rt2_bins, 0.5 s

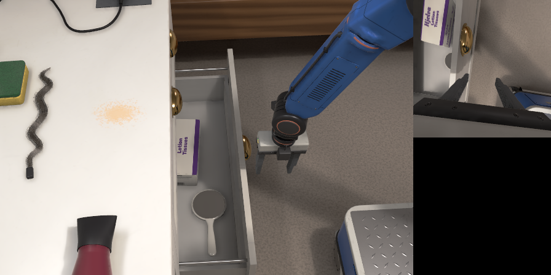R 515 461 337, 6 6 -100, 0 -100 -6, 80. Camera -261 677 1580, 59 -2 -81, -5 -100 -1

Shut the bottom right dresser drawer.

0 129 130 108 129 132 128 96
